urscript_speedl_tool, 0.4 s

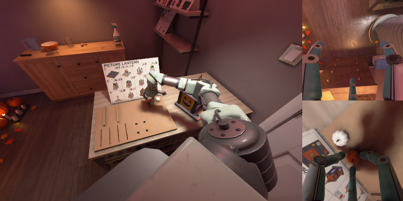R -4 593 587, -7 97 23, -70 12 -70, 43, tips 0 -29 146, 25 14 146, -26 15 146. L -567 366 -188, 0 100 0, 76 0 65, 142, tips 0 82 147, 71 -41 147, -71 -41 147. Base. Head -40 46. Camera 643, 0 72 70, 100 0 0

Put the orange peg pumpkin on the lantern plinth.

speedl(in_tool([0.002, 0.002, 0.007, 0.00, 0.00, 0.00]), a=5) # right
rq_move(197) # right
set_thumb([0.000, 0.013, 0.000]) # right
set_index([-0.012, -0.006, 0.000]) # right
set_middle([0.009, -0.006, 0.000]) # right
speedl(in_tool([0.000, 0.000, 0.000, 0.00, 0.00, 0.00]), a=5) # left
rq_move(0) # left
set_thumb([0.000, 0.000, 0.000]) # left
set_index([0.000, 0.000, 0.000]) # left
set_middle([0.000, 0.000, 0.000]) # left
set_base([0.000, 0.000, 0.000])
set_head([0.00, 0.00])
